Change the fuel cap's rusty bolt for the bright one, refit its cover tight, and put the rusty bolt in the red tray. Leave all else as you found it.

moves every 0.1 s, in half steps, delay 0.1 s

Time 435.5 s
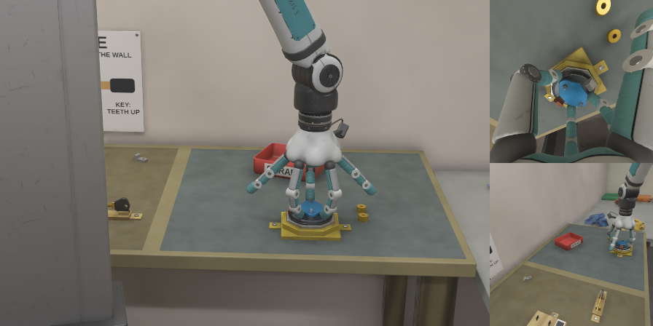C521 R534650595500600500498500400059t500463646i613464629m522530647r478530647l389464631e482505565

Rt500504500m499499500r501500500
Rt500504501r500501500
R498498499t500501500m498498499r502497499
Rt500504498i497501503m496495498r505494498l501500500
Rt500507497i494502505m494492497r507491497l504501503
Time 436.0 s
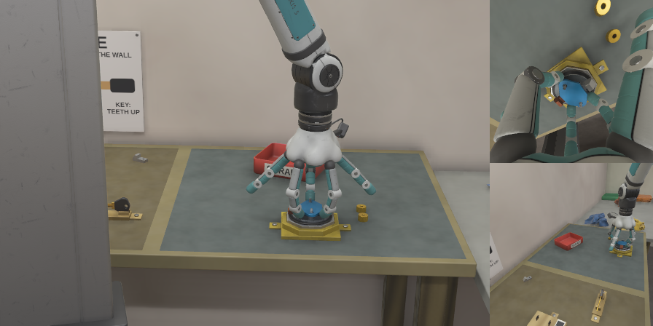C521 R534650595500600500498500400056t500466647i613464629m521529647r478530647l389464631e482505565

Rt500508497l507502506
Ri494502505m494493497l506502505
Ri494502505l504501503
Ri494502505l503501502
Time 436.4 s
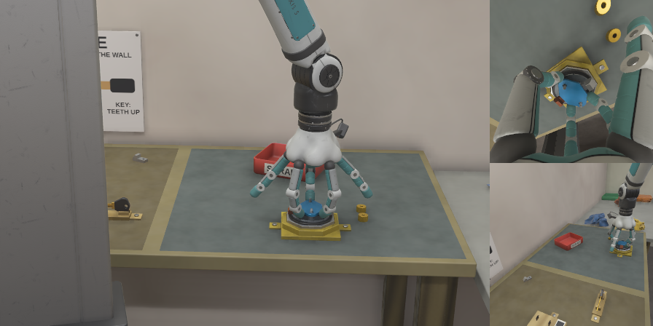C521 R534650595500600500498500400054t500466646i606466635m521528647r479529647l397466638e482505565

Ri494502504
Ri494502504l501500500
Ri494501504
Ri493502504r506494497
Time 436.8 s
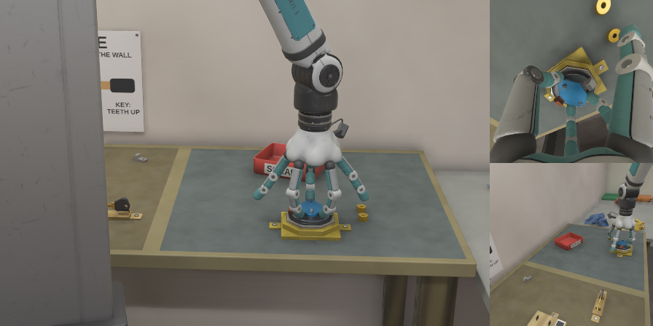C521 R534650595500600500498500400054t500466646i599468640m521528647r478529647l403468642e482505565

R497498501
Ri498501501m494494497
Rt500507497i498501501
Ri497501501
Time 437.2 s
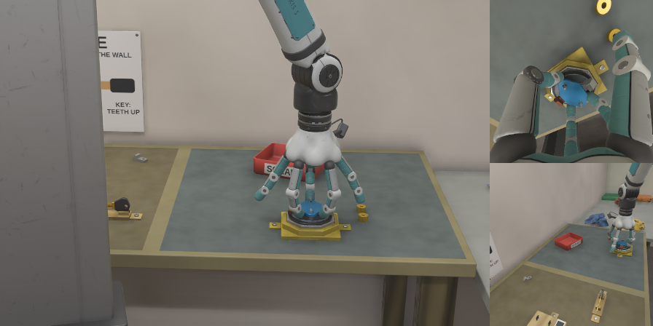C521 R534650595500600500498500400054t500467646i594470643m521528647r478529647l405469643e482505565

hold
R500496500
R500494500i498500501r507493497
R498490499
R498486499
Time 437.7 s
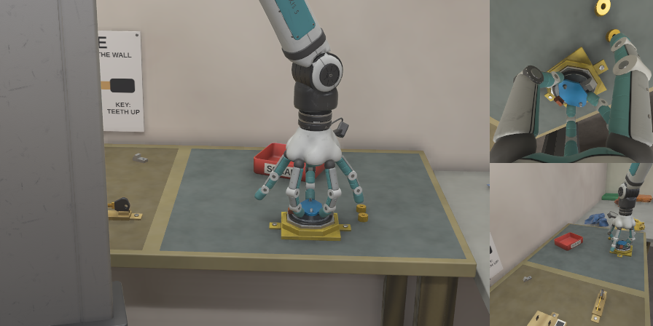C521 R534649595500600500498500400054t500467646i590471645m521528646r478529647l405469643e482504565

R498482499
R498478499
R505472504
R516462508
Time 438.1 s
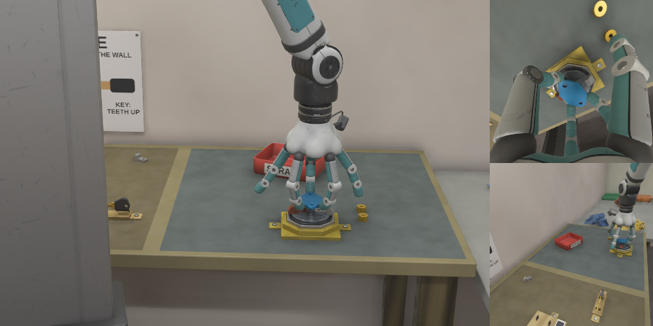C521 R534645595500600500498500400054t500466646i589471645m521528646r479529647l405469643e481502564

R536466519m493495497r507494497
R562482533
R579496541
R584500543
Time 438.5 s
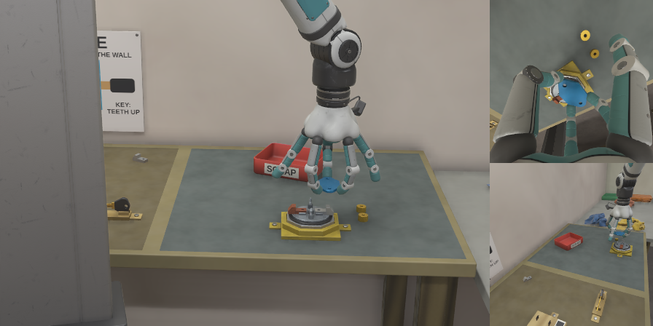C521 R544640601499600500498500400054t500466646i589471645m521528646r479529647l405469643e482504564

R573512539
R552536527
R531554515
R511556506
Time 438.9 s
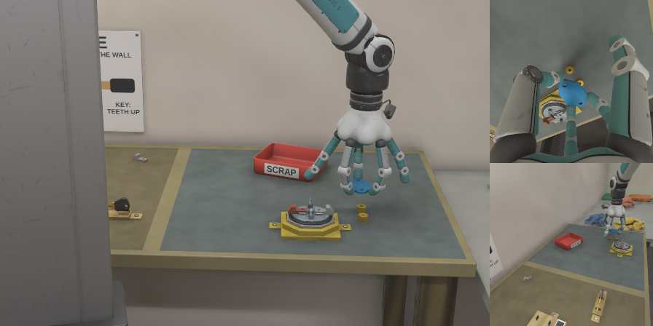C521 R558646608499600500498500400054t500466646i589471645m521528646r479529647l405469643e488518568

R500546500
R498532499
R498518499
R498510499
